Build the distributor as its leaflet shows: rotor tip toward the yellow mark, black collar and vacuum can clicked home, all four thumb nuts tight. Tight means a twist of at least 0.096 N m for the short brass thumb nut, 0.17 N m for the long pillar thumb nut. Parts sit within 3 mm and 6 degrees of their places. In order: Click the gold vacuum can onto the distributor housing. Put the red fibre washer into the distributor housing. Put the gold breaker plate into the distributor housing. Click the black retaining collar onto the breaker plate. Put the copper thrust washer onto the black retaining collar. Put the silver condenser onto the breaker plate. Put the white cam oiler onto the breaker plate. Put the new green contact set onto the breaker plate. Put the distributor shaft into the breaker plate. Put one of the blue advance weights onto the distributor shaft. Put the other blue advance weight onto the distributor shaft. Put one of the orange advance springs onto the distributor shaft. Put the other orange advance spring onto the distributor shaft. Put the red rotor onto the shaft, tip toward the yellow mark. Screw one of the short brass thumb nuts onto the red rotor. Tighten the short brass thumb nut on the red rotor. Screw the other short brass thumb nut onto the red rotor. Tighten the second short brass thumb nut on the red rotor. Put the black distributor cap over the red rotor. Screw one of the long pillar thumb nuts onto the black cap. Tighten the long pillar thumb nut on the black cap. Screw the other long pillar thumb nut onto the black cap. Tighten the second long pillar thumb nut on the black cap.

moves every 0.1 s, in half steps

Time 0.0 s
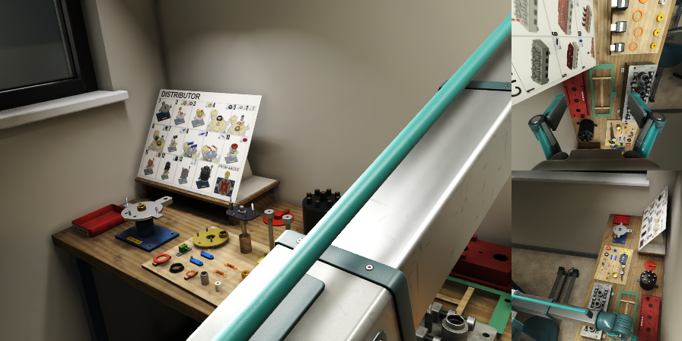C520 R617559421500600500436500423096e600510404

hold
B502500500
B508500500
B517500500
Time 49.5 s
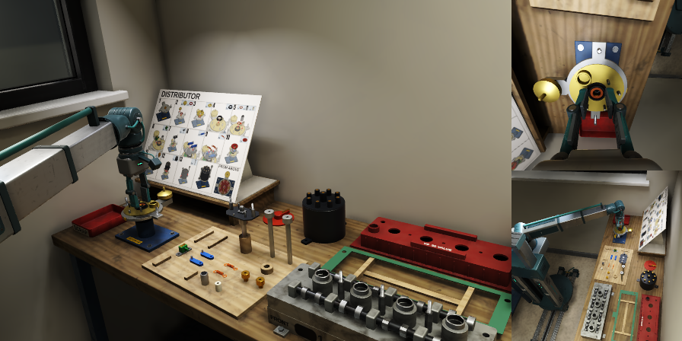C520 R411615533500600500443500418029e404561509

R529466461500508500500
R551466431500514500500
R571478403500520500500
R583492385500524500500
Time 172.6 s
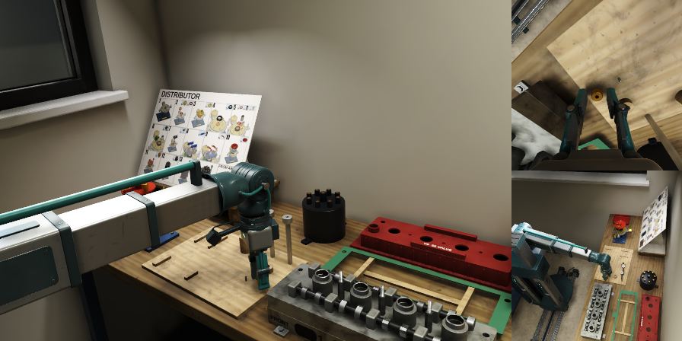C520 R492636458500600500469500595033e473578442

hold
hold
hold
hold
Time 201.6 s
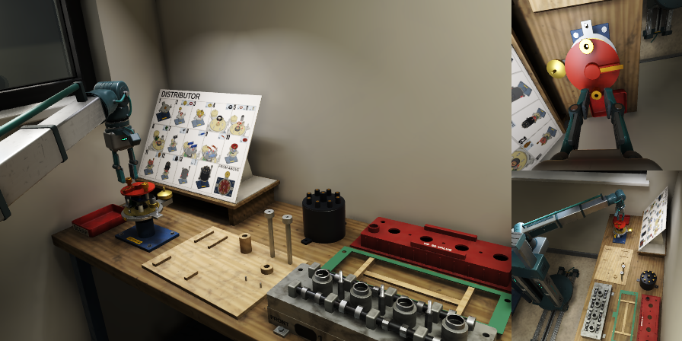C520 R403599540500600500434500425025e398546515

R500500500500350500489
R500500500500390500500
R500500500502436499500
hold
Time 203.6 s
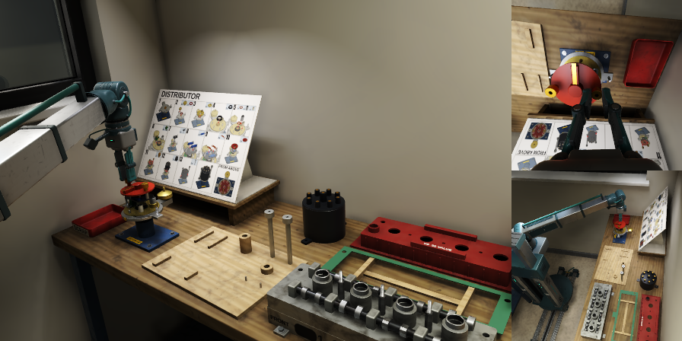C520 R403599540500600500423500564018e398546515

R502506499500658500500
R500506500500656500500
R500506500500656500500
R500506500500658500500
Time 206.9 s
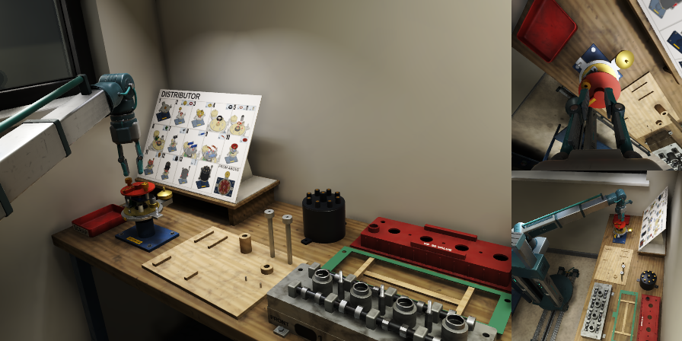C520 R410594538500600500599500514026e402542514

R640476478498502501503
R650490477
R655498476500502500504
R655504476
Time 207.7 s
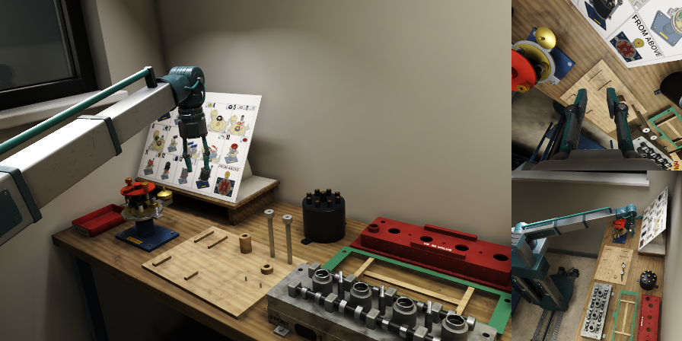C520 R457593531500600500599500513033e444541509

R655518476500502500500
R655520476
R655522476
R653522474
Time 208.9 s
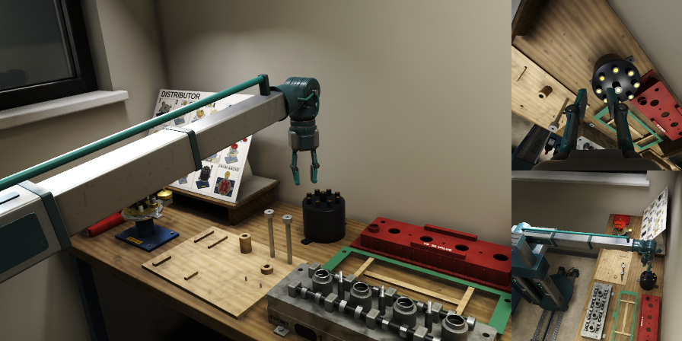C520 R528605520500600500599500512033e509550502

R586526486
R550518493
R526510496
hold
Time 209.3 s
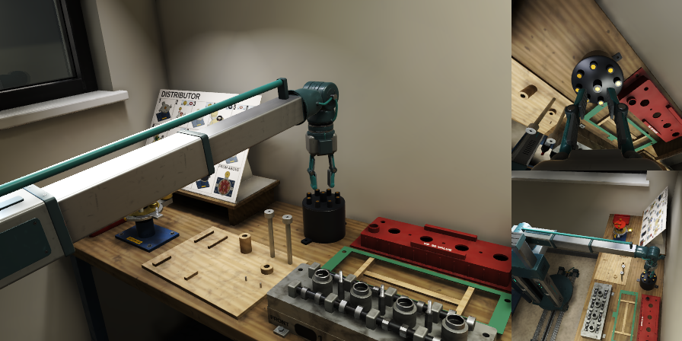C520 R537608519500600500599500512033e519553501

hold
hold
R498508501
R500518503500498500500
R500534503
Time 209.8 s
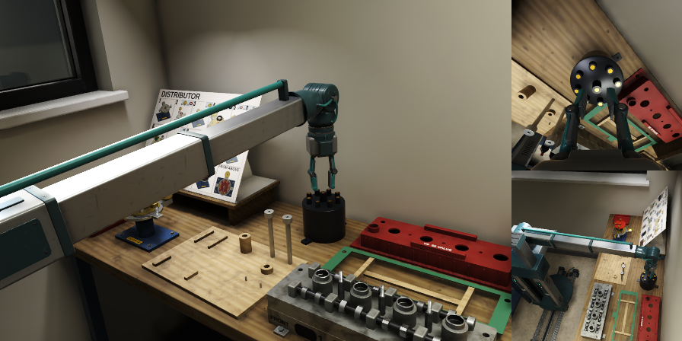C520 R537609519500600500599500512033e519554501

R500544503
R500544500
R500536500
R500524500
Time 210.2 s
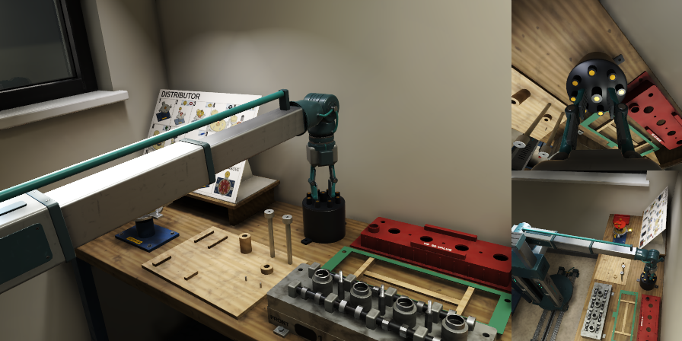C520 R537616519500600500599500512033e519560501

hold
hold
hold
R500500500500500500476
hold
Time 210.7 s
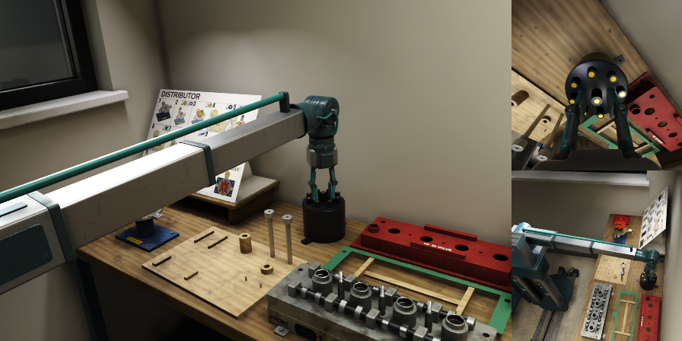C520 R537617519500600500599500512033e519561501

hold
hold
hold
hold
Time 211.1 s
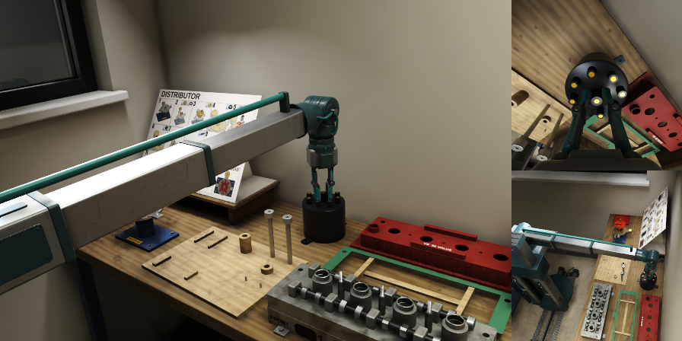C520 R537617519500600500599500512018e519561501

hold
hold
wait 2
R497484500500498500500
R492468499500496500500
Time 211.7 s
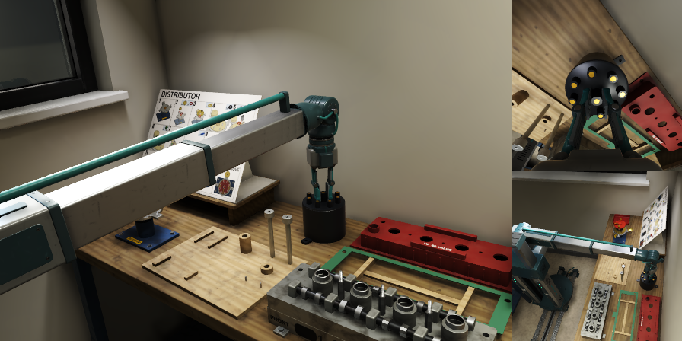C520 R537616519500600500599500513018e519561501

R470436497500488500500
R447412494500480500500
R418398492502468499500
R397398492500460500500
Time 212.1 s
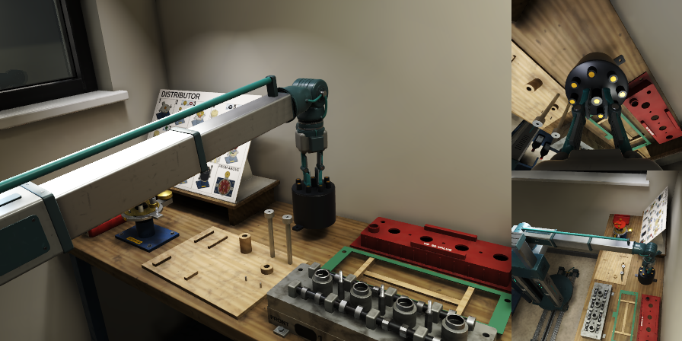C520 R529603518500600500597500524018e513551501

R381404492500452500500
R371412493500448500500
R367418494500446500500
R363422495500446500500
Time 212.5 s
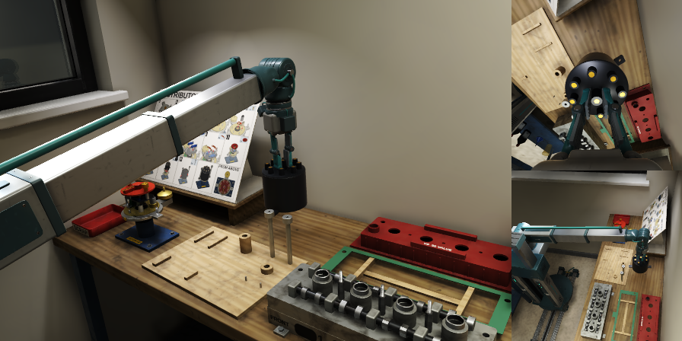C520 R509590517500600500587500550018e495538499

R361428500500444500500
R359432504498444501500
R358436505498442501500
R356436509498442501500
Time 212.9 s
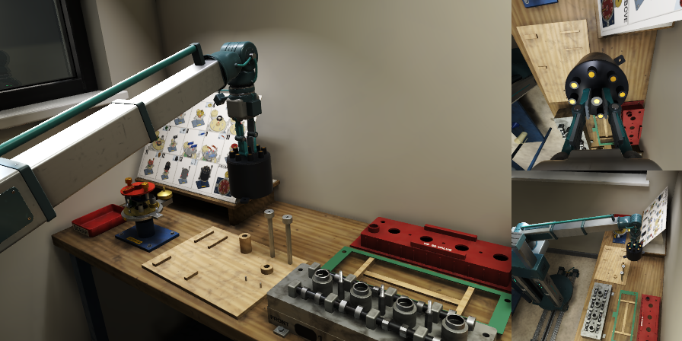C520 R487579518500600500568500574018e475529498

R356440512500442500500
R356440515500442500500
R354444519501440502500
R354446522501440502500
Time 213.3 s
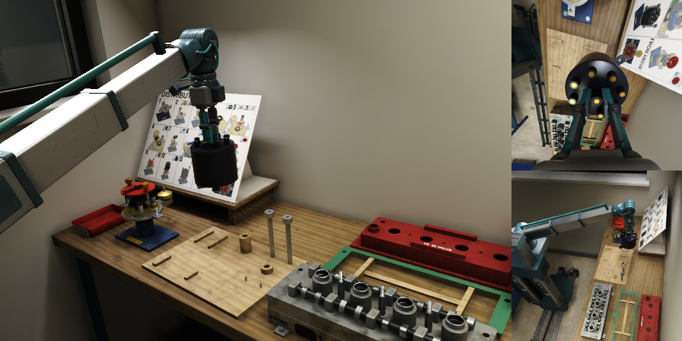C520 R464570520501600500541500591018e454521499

R353450523498440501500
R354452527500440500500
R353454530500440500500
R353456533500440500500
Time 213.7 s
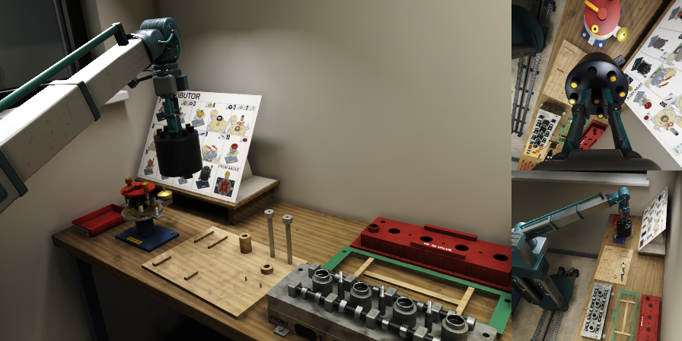C520 R442563524501600500509500600018e434515502

R352462537500440500500
R354468540498440501500
R361486542498442501500
R376512540498448501500
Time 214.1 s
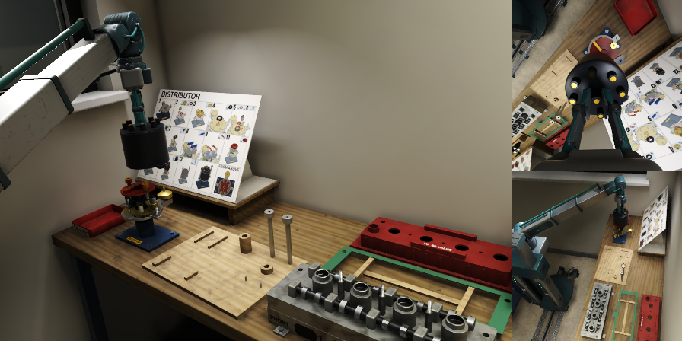C520 R419559531501600499477501597018e414510508

R412558530501462502500
R448602516
R480630504
R494634500
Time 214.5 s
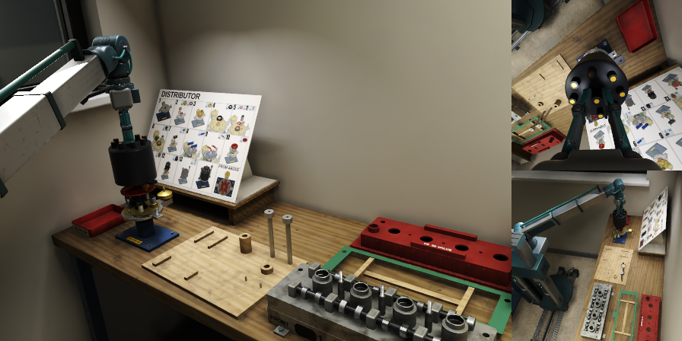C520 R411574534500600500465500594018e404521510

R499612498
R500582500
R500548500
hold
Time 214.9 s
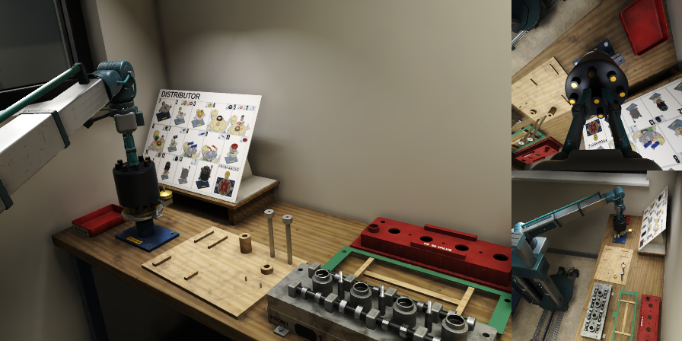C520 R410587534500600500465500594018e404535510

hold
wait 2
R500500500
R500502500
R500506500
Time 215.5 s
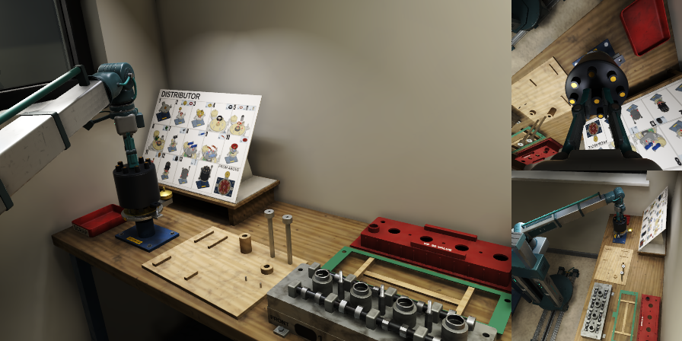C520 R410588534500600500465500594018e404536510

R500506500
R499508498
R499510498
hold
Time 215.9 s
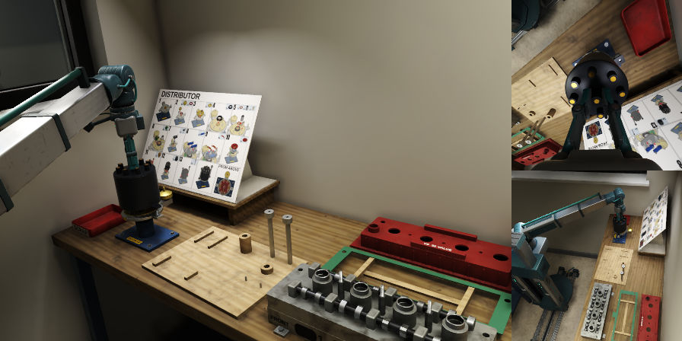C520 R410589533500600500465500594018e404537510

R500504500
hold
hold
R502508499
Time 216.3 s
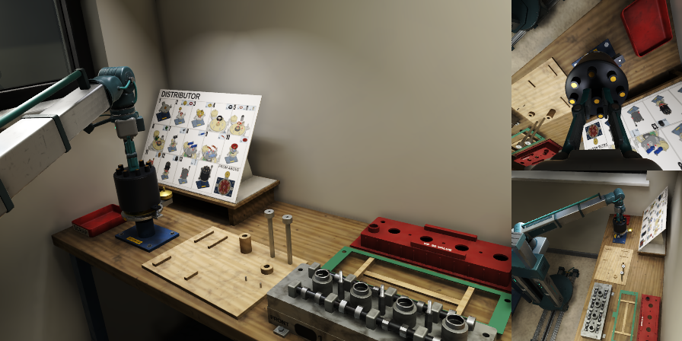C520 R410590534500600500465500594018e404538510

R502518499
R500526500
R500528500
hold
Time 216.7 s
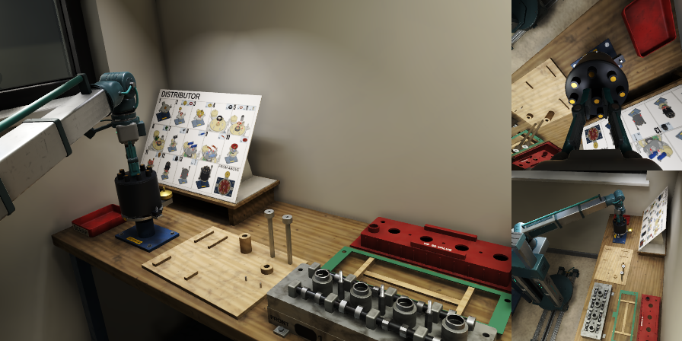C520 R410594534500600500465500594018e404541509

hold
R500502500
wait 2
R500502500500500500510
R500500500500500500508
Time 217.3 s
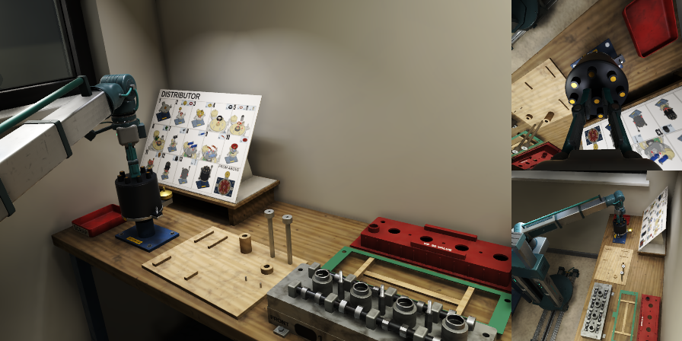C520 R410595534500600500465500594018e404542510

hold
hold
hold
hold
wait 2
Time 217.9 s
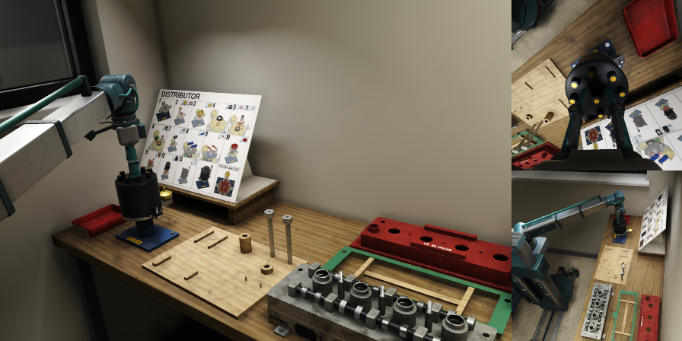C520 R410595534500600500465500594026e404542510

R500486500
R502470499
R513440494500496500500
R531422484500488500500
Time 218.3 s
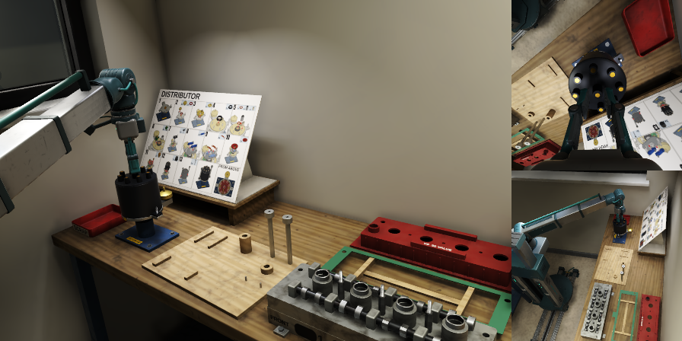C520 R411589533500600500464500593026e404539509

R567430467500474500500
R600454450500460500504
R624484439500450500500
R635502432500444500507
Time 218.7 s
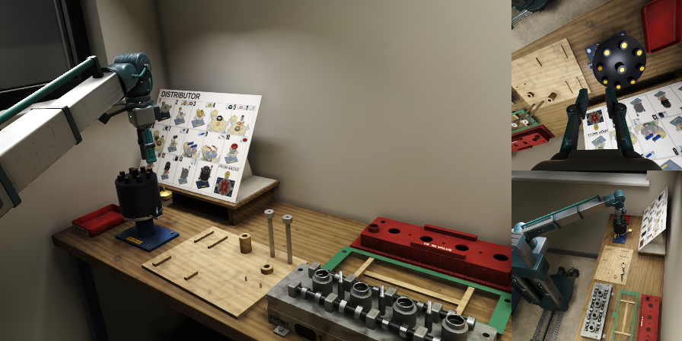C520 R426582526500600500446500584032e416531504

R638516432500444500500
R638524432500444500500
R638530432499444498500
R638532432499444498505
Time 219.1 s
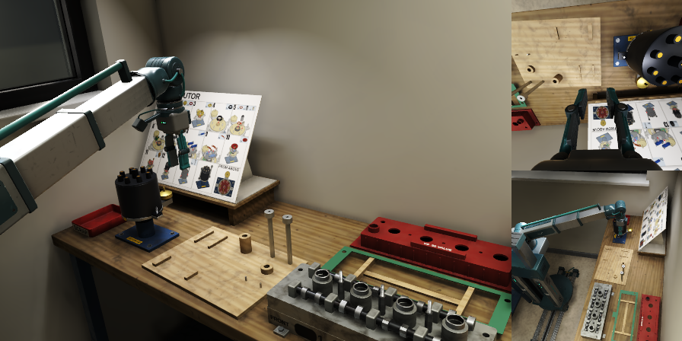C520 R448586515500600500423500564034e434534494

R636534431499444498500
R636538431500444500500
R635542432500444500500
R636542434500444500500
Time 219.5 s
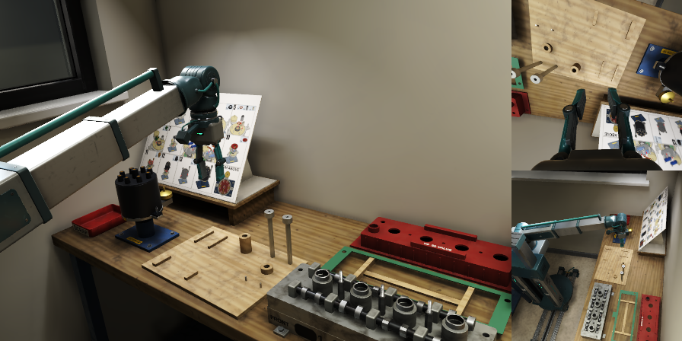C520 R469592505500600500408499539038e453539485

R635544435499446498500
R635546435499446498500
R627548436499448498500
R617548440500452500500
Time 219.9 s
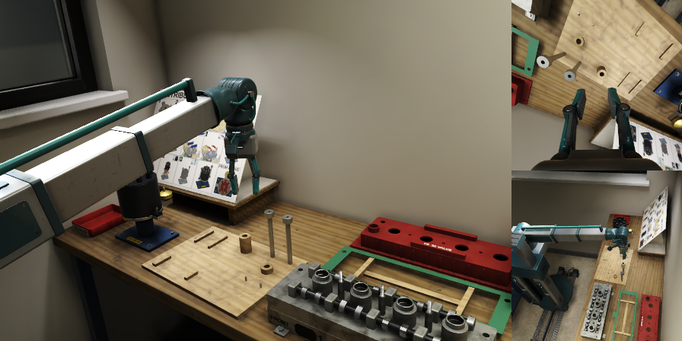C520 R489599495500600500401500511038e471545477

R592542454500462500500
R564534467500472500500
R537520481
hold
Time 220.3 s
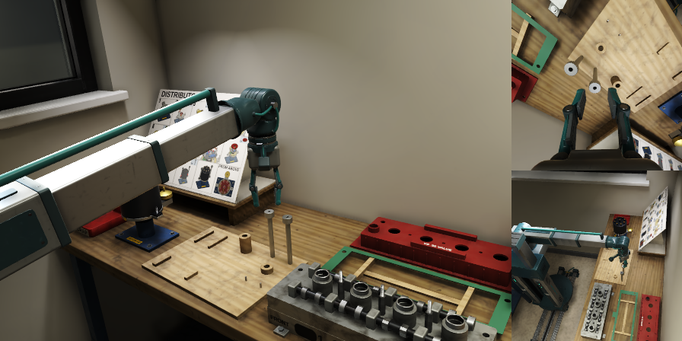C520 R500604489499600500400499496038e483550472

hold
hold
hold
R501508502
R501514502
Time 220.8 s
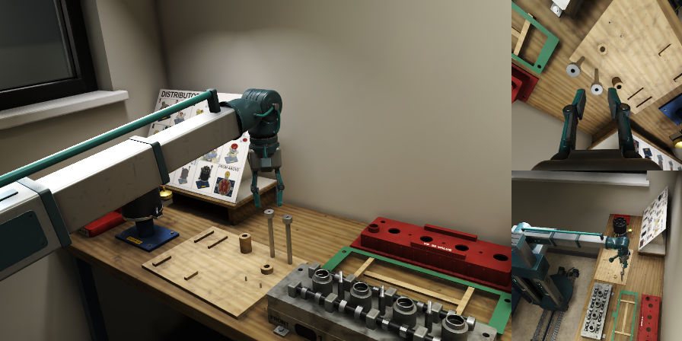C520 R500605489500600500400500495038e483551471

R501528502
R498536501
R498536501
R500530500
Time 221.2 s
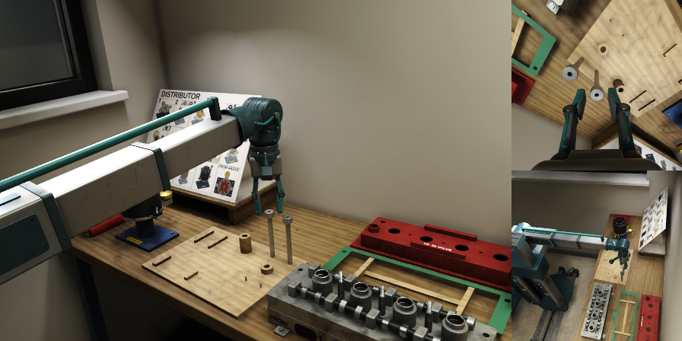C520 R500610489500600500400500495038e483555471

R500518500
hold
R500504500
R500502500500500500476
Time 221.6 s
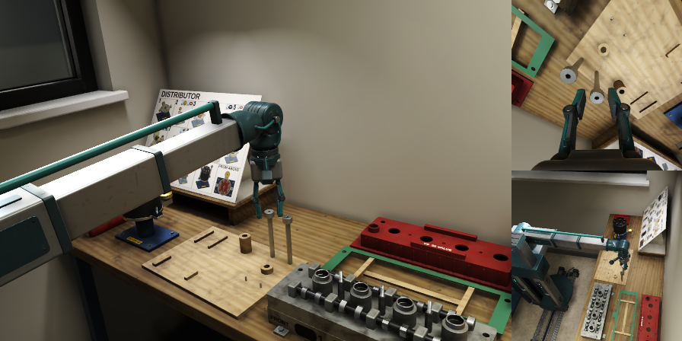C520 R500611489500600500400500495038e483557471

hold
hold
hold
hold
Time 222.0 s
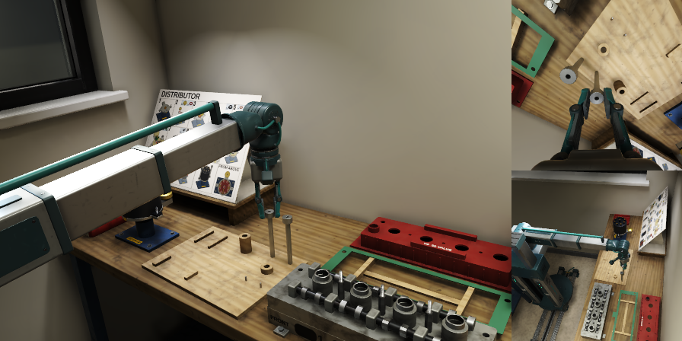C520 R500611489500600500400500495023e483557471

hold
hold
hold
R500494500
R500488500
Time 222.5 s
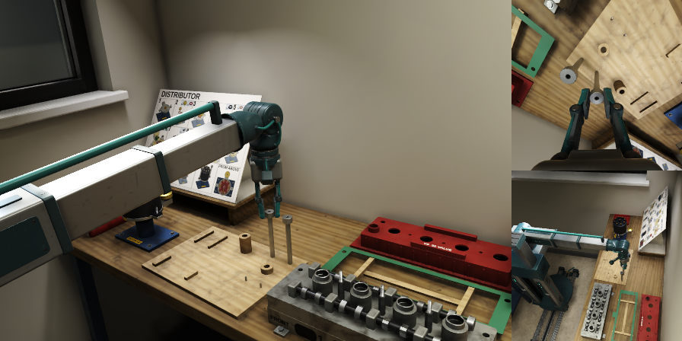C520 R500611489500600500400500495022e483557471

R500476500
R498462501
R494430502500496500500
R484402506500486500500
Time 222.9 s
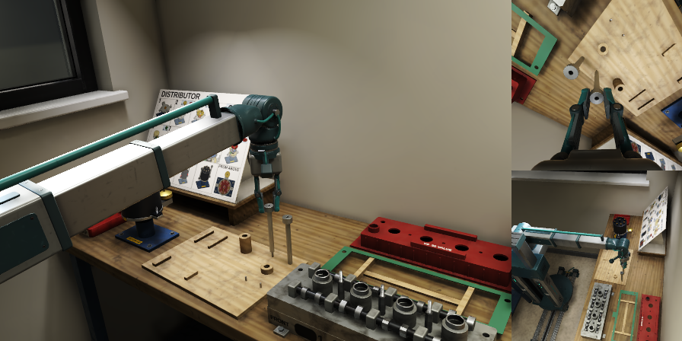C520 R500606490500600500400500495022e483552472

R453396520500456500500
R417410536500422500500
R386430549500394500500
R370446555500380500500
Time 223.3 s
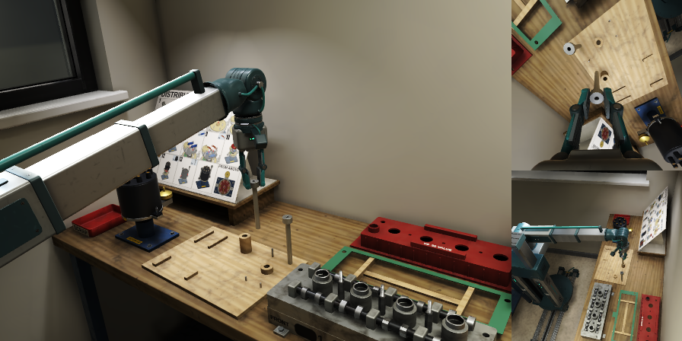C520 R490591494500600500407500463022e474539475

R364458558500374500500
R363464559500372500500
R361468561500370500500
R361472561500370500500
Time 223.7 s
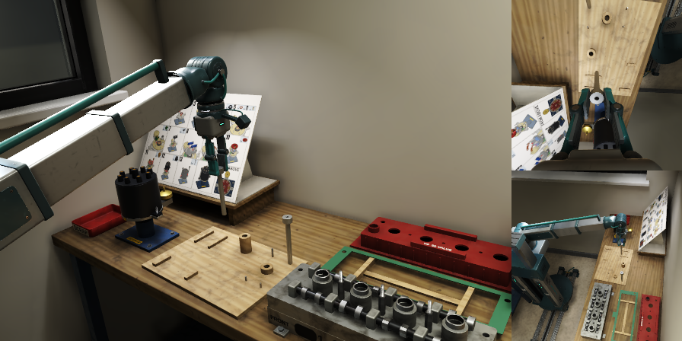C520 R469585503501600500451500413022e455534483

R361476561501370502500
R362480558500370503500
R362486558498370501500
R362492558500370500500
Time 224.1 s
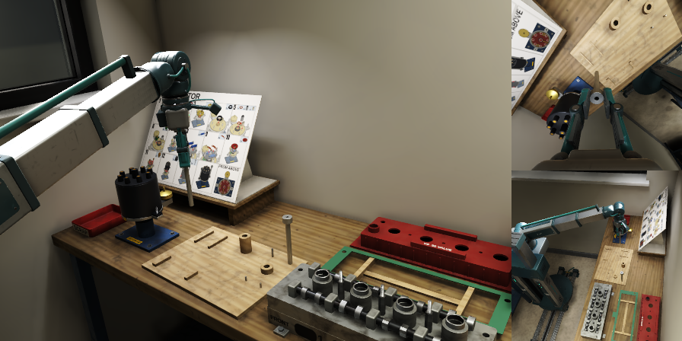C520 R447582512500600500519500402022e436531491

R369500557500376500500
R379508553501386502500
R408516541501412502500
R437522526500440500500
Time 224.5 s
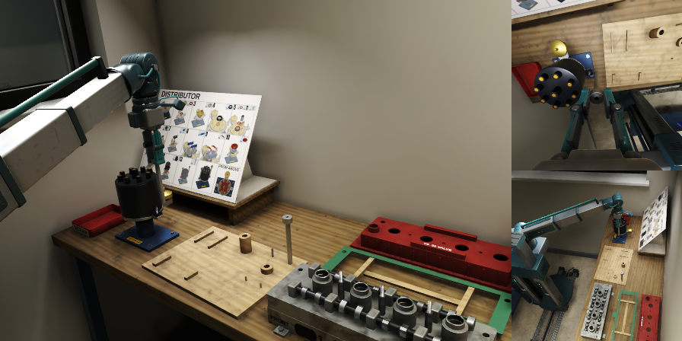C520 R428582521501600500573499431022e419532498

R467518513500468500500
hold
hold
hold
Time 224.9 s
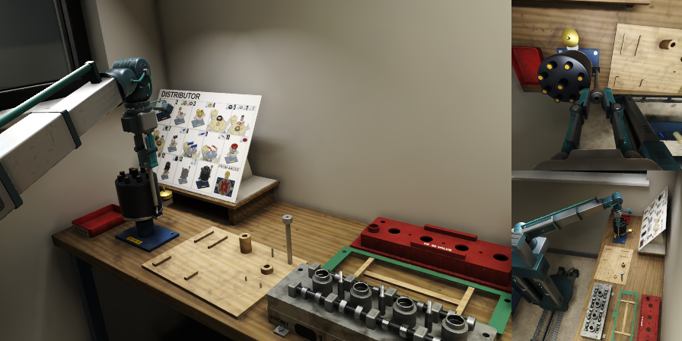C520 R424585522501600500582499442022e416534499

hold
R500502500
R500504500500500503500
R500506500
R500508500
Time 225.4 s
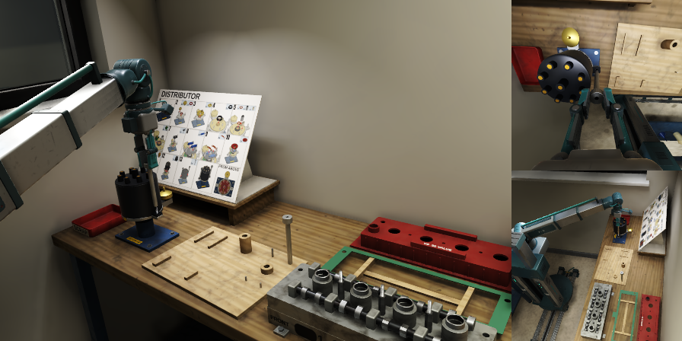C520 R424585522500600500582500442022e416534499

R500510500
R500512500
hold
hold
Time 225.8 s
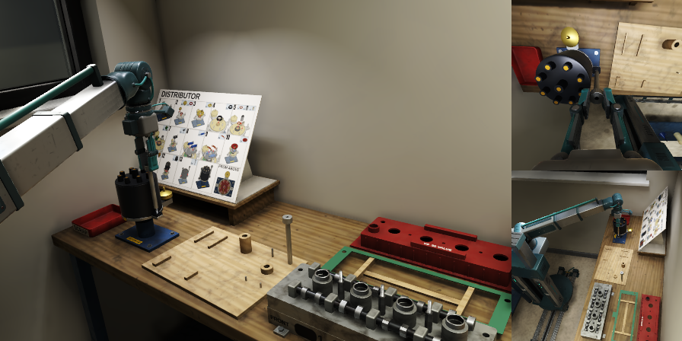C520 R424587522500600500582500442022e416535499

hold
hold
R500506500
R500512500
R500516500
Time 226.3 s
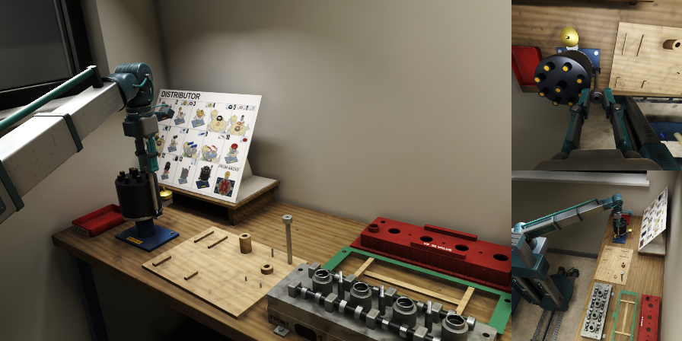C520 R424588522500600500582500442022e416536499

R500516500500508500500
R500512500500548500500
R500506500500596500500
R500504500500634500500
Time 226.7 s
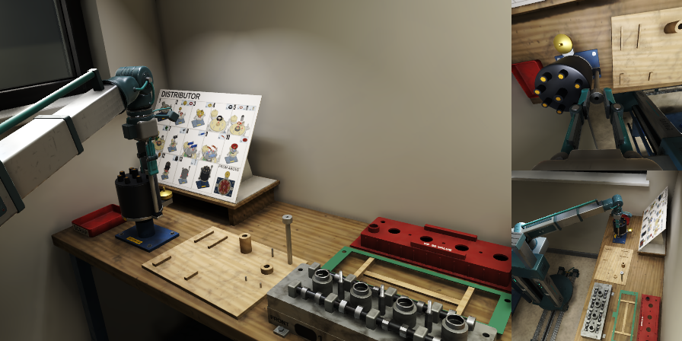C520 R424589522499600500562500422022e416538499

R500504500500654500500
R500504500500662500500
R500504500500664500500
R500504500498664501500
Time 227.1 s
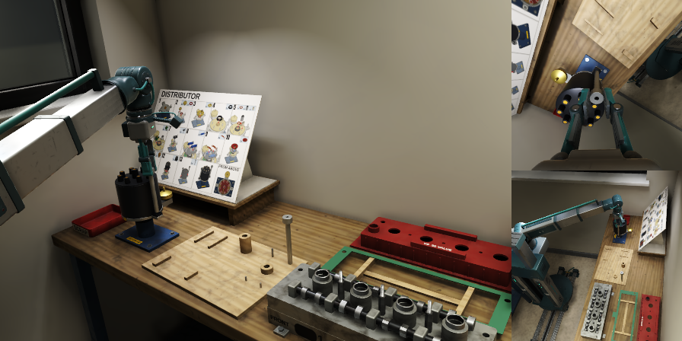C520 R424589522500600501482501402022e416538499

R500504500498664501500
R500504500498664501500
R500504500500664500500
R500504500500664500500
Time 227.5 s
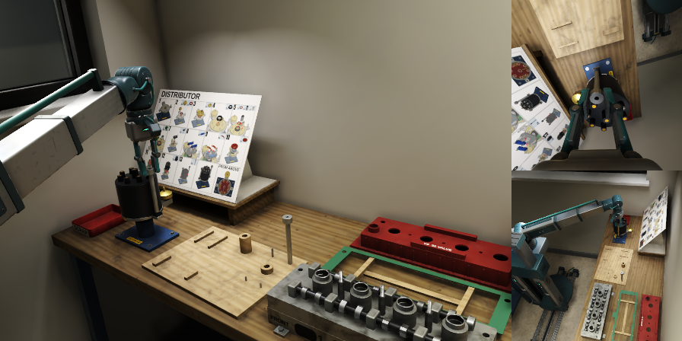C520 R424590522500600501413500451022e416538499

R500504500498666501500
R500504500498666501500
R500504500498666501500
R500504500500664500500
